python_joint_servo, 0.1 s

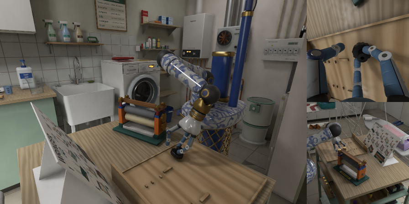R joints 16 65 72 105 -89 84 -47, 523 162 60, 29 -31 -91, -62 66 -42, 40, tips 0 -42 146, 19 10 149, -18 9 148. Torso joints 568. Base. Camera 1005 517 444, -66 -69 -30, -72 69 1
arm.servo_j([0.286, 1.138, 1.255, 1.839, -1.549, 1.463, -0.822])
arm.gripper.move(0.040)
arm.move_thumb(0.000, -0.042, 0.146)
arm.move_index(0.019, 0.010, 0.149)
arm.move_middle(-0.018, 0.009, 0.148)
torso.move(0.568)
base.move(0.000, 0.000, 0.000)

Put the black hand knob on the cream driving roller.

arm.servo_j([0.184, 1.121, 1.196, 1.864, -1.618, 1.544, -0.709])
arm.gripper.move(0.025)
arm.move_index(0.014, 0.009, 0.148)
arm.move_middle(-0.014, 0.008, 0.147)
